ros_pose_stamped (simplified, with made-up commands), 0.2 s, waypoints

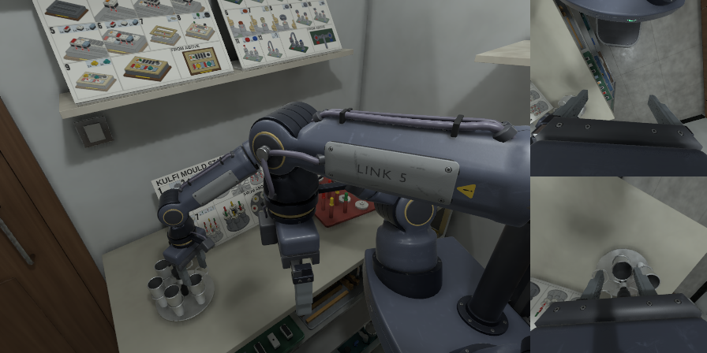R 611 -227 128, 0 0 -100, 56 83 0, 54. L 377 25 376, 0 0 -100, 0 100 0, 110. Base. Camera 424 317 727, -5 -86 -51, -99 11 -9
right_pose: {position: {x: 0.6112, y: -0.2273, z: 0.1279}, orientation: {x: -0.295, y: -0.956, z: 0.002, w: 0.001}}
right_gripper: {position: 0.0540}
left_pose: {position: {x: 0.3773, y: 0.0249, z: 0.3760}, orientation: {x: 0.000, y: -1.000, z: 0.000, w: 0.001}}
left_gripper: {position: 0.1100}
base: {forward: 0.0000, left: 0.0000, turn_left: 0.000}

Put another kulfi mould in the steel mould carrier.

right_pose: {position: {x: 0.5743, y: -0.2565, z: 0.1581}, orientation: {x: -0.295, y: -0.956, z: 0.002, w: 0.001}}
right_gripper: {position: 0.0570}
left_pose: {position: {x: 0.3768, y: 0.0249, z: 0.3762}, orientation: {x: 0.000, y: -1.000, z: 0.000, w: 0.001}}
